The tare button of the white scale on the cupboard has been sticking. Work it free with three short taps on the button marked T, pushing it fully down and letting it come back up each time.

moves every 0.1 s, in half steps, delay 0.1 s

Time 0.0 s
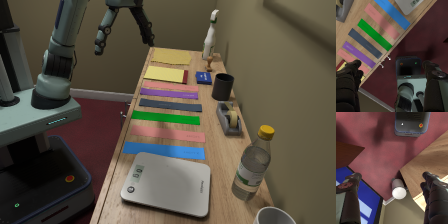C533 R391575320500600500574500568152t500408677i515590678m485590678e335543378 L471562435500600500426500432152t500592677i515409678m485409678e420526500

hold
L503502490500500497500
L510506473502498494500
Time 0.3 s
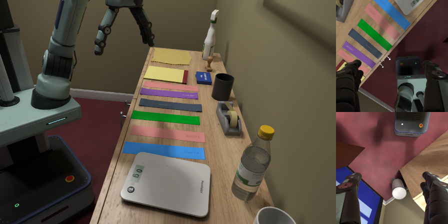C533 R391575320500600500574500568152t500408677i515590678m485590678e335543378 L471562435500600500426500432152t500592677i515409678m485409678e420526500

L517510448503498490500
L524516428502498484500
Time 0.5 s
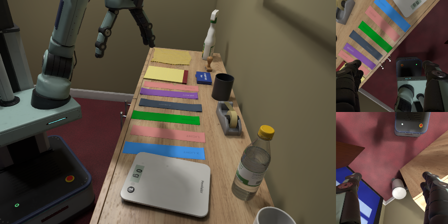C533 R391575320500600500574500568152t500408677i515590678m485590678e335543378 L473563430504600501427504432152t500592677i515409678m485409678e421527495

L526522418501498481500
L530528413501498478500
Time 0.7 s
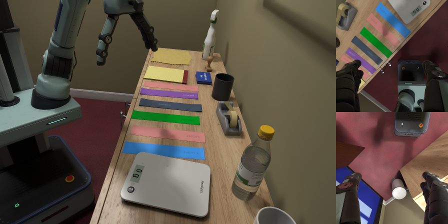C533 R391575320500600500574500568152t500408677i515590678m485590678e335543378 L476566421510599502428509431152t500592677i515409678m485409678e422529488

L530536409502498477500
L530542409502498477500
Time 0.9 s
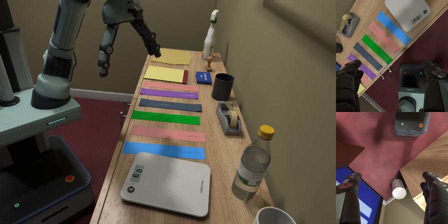C533 R391575320500600500574500568152t500408677i515590678m485590678e335543378 L479569412518598503430515431152t500592677i515409678m485409678e423532481

L529548410502498477500
L528554415499498477500
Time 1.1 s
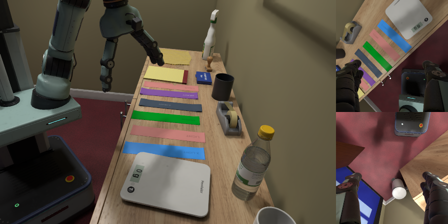C533 R391575320500600500574500568152t500408677i515590678m485590678e335543378 L482574402526597504432521430152t500592677i515409678m485409678e423535473

L527562421499498477500
L526566425502498477500
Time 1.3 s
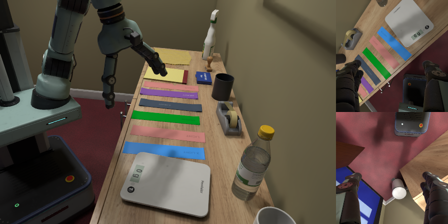C533 R391575320500600500574500568152t500408677i515590678m485590678e335543378 L485581394533594505434527430152t500592677i515409678m485409678e423538467

L521568432501498478500
L517568441499498480500
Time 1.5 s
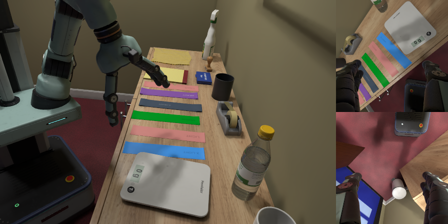C533 R391575320500600500574500568152t500408677i515590678m485590678e335543378 L488588386540591506437532429152t500592677i515409678m485409678e423541461

L514560456500498483500
L511552466500500486500
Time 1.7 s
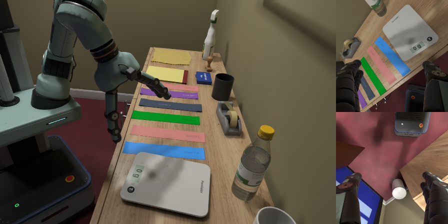C533 R391575320500600500574500568152t500408677i515590678m485590678e335543378 L489593382544589507439535429152t500592677i515409678m485409678e423542459

L507540476501500488500
L506528485499500492500
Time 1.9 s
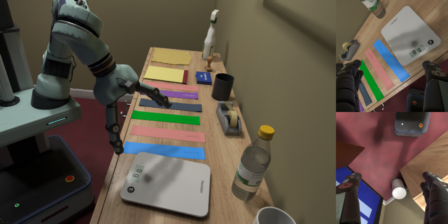C533 R391575320500600500574500568152t500408677i515590678m485590678e335543378 L491599379549587508442539429152t500592677i515409678m485409678e422545456

L503516490
hold
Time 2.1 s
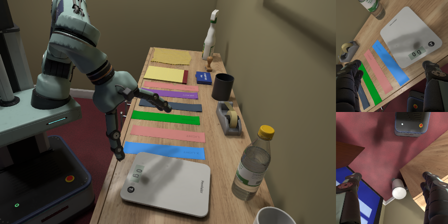C533 R391575320500600500574500568152t500408677i515590678m485590678e335543378 L491601377551586507442540429152t500592677i515409678m485409678e422545455

L500500500
hold
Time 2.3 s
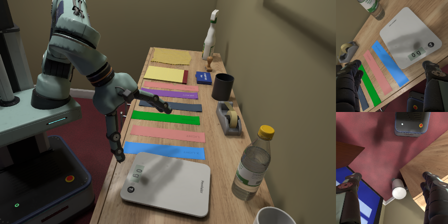C533 R391575320500600500574500568152t500408677i515590678m485590678e335543378 L491601377551586507442540429152t500592677i515409678m485409678e423545455

hold
L518502474498500496500
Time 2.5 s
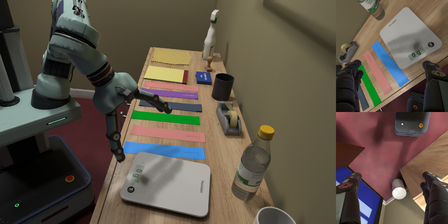C533 R391575320500600500574500568152t500408677i515590678m485590678e335543378 L491601377551586507442540429152t500592677i515409678m485409678e423545455

L537506448495500494500
L540516443493500493500
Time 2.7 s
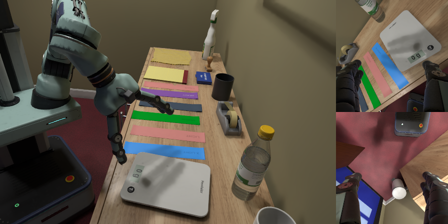C533 R391575320500600500574500568152t500408677i515590678m485590678e335543378 L495601372552585505443540428152t500592677i515409678m485409678e423550450

L533520457493500493500e515540469
L520524472491500491500
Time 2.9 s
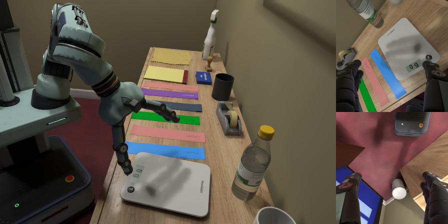C533 R391575320500600500574500568152t500408677i515590678m485590678e335543378 L498604367554584504444539427152t500592677i515409678m485409678e425555446

L513530482491500491500
L506530492
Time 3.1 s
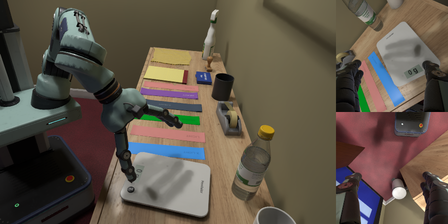C533 R391575320500600500574500568152t500408677i515590678m485590678e335543378 L500607365557582501446539426152t500592677i515409678m485409678e426555446

L501526498
L500526500
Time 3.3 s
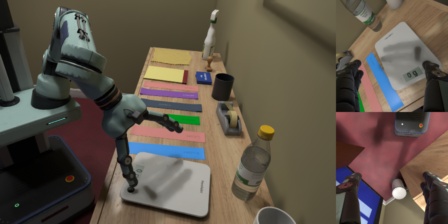C533 R391575320500600500574500568152t500408677i515590678m485590678e335543378 L500610365557582501446539425152t500592677i515409678m485409678e426555446

L500526500
L499520502
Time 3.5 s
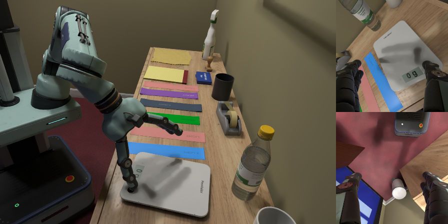C533 R391575320500600500574500568152t500408677i515590678m485590678e335543378 L500611365557582499446537425152t500591677i515409678m485409678e426554447

L500516500
L500498500
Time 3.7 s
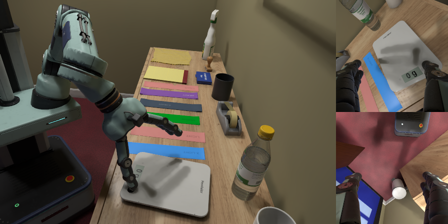C533 R391575320500600500574500568152t500408677i515590678m485590678e335543378 L500611365557582498445536424152t500591677i515409678m485409678e427554448

L500480500t500502499
L500478500
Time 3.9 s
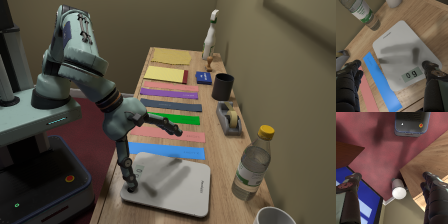C533 R391575320500600500574500568152t500408677i515590678m485590678e335544378 L500610365557582499445537425152t500592677i515409678m485409678e426554447

L500492500
L500518500
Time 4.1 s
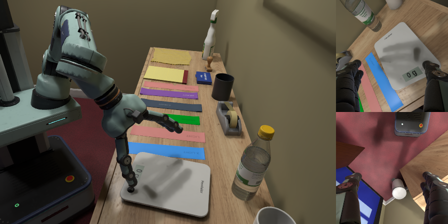C533 R391575320500600500574500568152t500408677i515590678m485590678e335544378 L500609365557582500445538425152t500592676i515409678m485409678e426555447

L500534500
L500526500t500499500
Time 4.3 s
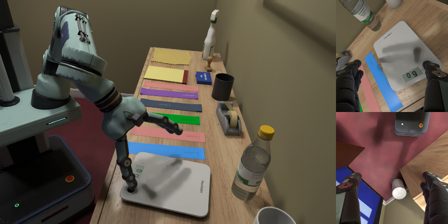C533 R391575320500600500574500568152t500408677i515590678m485590678e335543378 L500611365557582500446538425152t500592676i515409678m485409678e426554447

L502516501
L502498501
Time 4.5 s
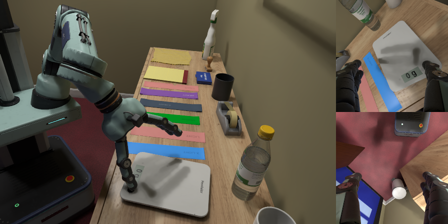C533 R391575320500600500574500568152t500408677i515590678m485590678e335543378 L500611365557582498445536425152t500591676i515409678m485409678e427554448

L502480501t500501500
L500478500
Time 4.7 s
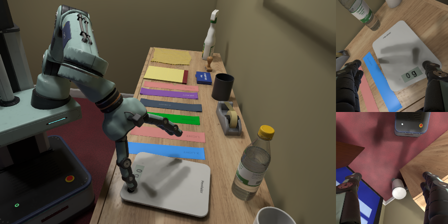C533 R391575320500600500574500568152t500408677i515590678m485590678e335544378 L500610365557582500445537425152t500592676i515409678m485409678e426554447

L499490502
L500516500
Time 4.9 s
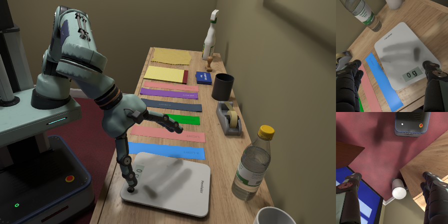C533 R391575320500600500574500568152t500408677i515590678m485590678e335544378 L500609365557582500445538425152t500592676i515409678m485409678e426554447

L500530500
L500526500
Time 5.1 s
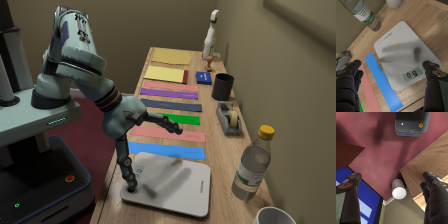C533 R391575320500600500574500568152t500408677i515590678m485590678e335543378 L500611365557582500446538425152t500592676i515409678m485409678e426554447

hold
hold
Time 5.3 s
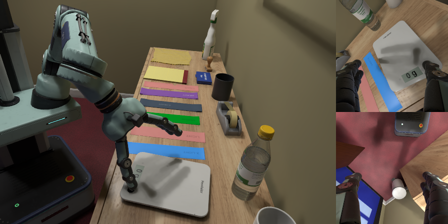C533 R391575320500600500574500568152t500408677i515590678m485590678e335543378 L500611365557582499445537425152t500592677i515409678m485409678e426554448

hold
hold
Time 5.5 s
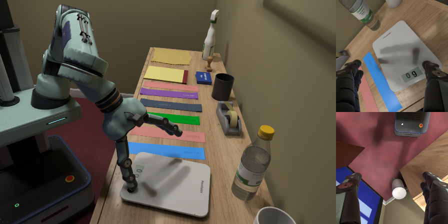C533 R391575320500600500574500568152t500408677i515590678m485590678e335543378 L500611365557582498445536425152t500592677i515409678m485409678e427554448

L499490502
L498464503
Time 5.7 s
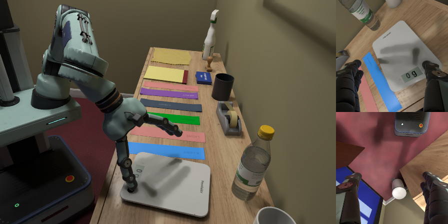C533 R391575320500600500574500568152t500408677i515590678m485590678e335543378 L500611365556583499445536425152t500592676i515409678m485409678e426554448

L491428509
L483406517
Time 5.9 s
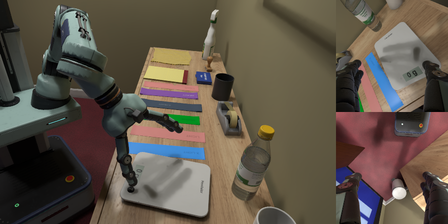C533 R391575320500600500574500568152t500408677i515590678m485590678e335544378 L499604365557582500445538425152t500592676i515409678m485409678e425553447

L476404527
L471418531e484466526
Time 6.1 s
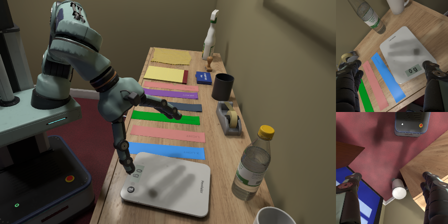C533 R391575320500600500574500568152t500408677i515590678m485590678e335544378 L497594368557582500445538425152t500592676i515409678m485409678e422550449

L474440530
L479460522
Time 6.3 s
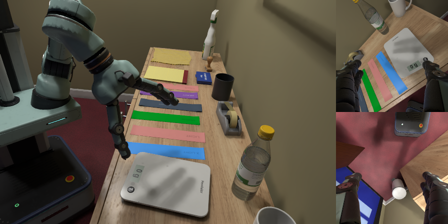C533 R391575320500600500574500568152t500408677i515590678m485590678e335543378 L494587371557582500445538425152t500592676i515409678m485409678e421546452

L489480512
L497494505
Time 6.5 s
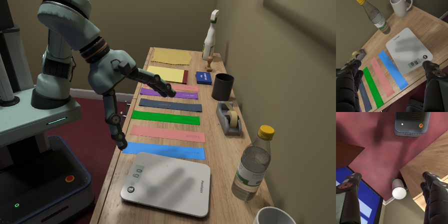C533 R391575320500600500574500568152t500408677i515590678m485590678e335543378 L492584373557582500445538425152t500592676i515409678m485409678e420545454

hold
hold
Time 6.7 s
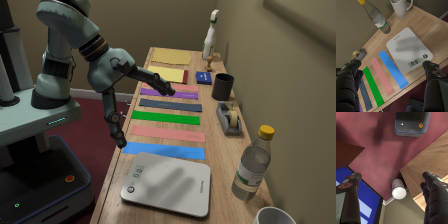C533 R391575320500600500574500568152t500408677i515590678m485590678e335543378 L492584373557582500446538425152t500592676i515409678m485409678e420544454

hold
hold
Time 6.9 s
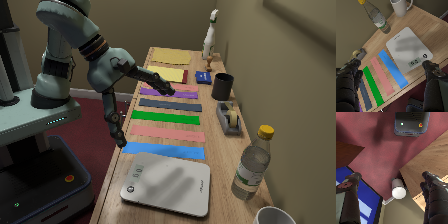C533 R391575320500600500574500568152t500408677i515590678m485590678e335543378 L492584373557582500446538425152t500592676i515409678m485409678e420545454

hold
hold
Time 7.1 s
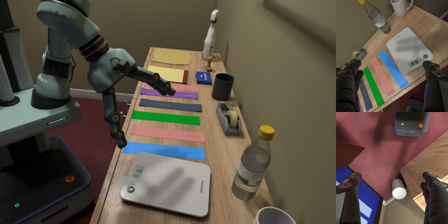C533 R391575320500600500574500568152t500408677i515590678m485590678e335543378 L492584373557582500446538425152t500592676i515409678m485409678e420545454

hold
hold
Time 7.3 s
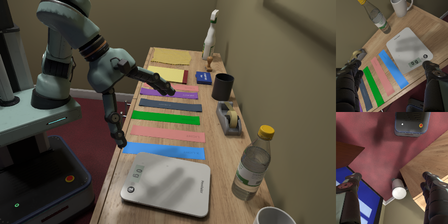C533 R391575320500600500574500568152t500408677i515590678m485590678e335543378 L492584373557582500446538425152t500592676i515409678m485409678e420545454

hold
hold
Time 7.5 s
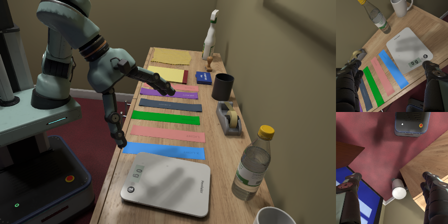C533 R391575320500600500574500568152t500408677i515590678m485590678e335543378 L492584373557582500446538425152t500592676i515409678m485409678e420545454

done
